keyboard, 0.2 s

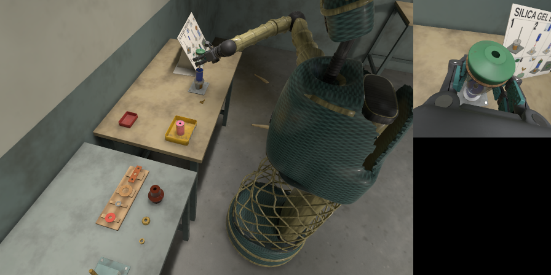R 0 805 1361, -66 60 45, 56 0 83, 55. Base. Camera 1014, 4 74 67, 100 -5 0

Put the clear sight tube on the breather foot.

> d1 f18 w1 x6
